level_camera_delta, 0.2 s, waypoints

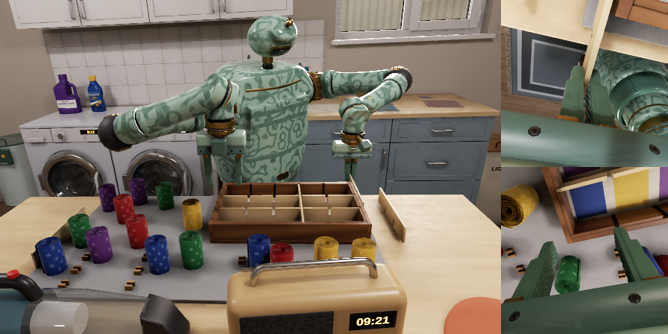R -79 340 775, -1 100 -2, 100 1 -9, 60. L 295 454 1009, 0 100 0, -100 0 8, 4. Base. Camera 504, -2 37 93, 100 4 0

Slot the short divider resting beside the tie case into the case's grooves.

R500500500 L501467498500500500496 B500500500
